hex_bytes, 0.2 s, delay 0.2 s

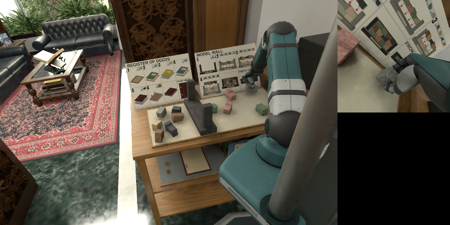R 456 669 1115, 20 98 1, -3 0 100, 32, tips 15 22 125, 24 68 125, 6 68 125. Base. Camera 733, -6 59 81, 99 11 0

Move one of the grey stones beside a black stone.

A006C06C47D680474AD35800800800800800800800800800800800800
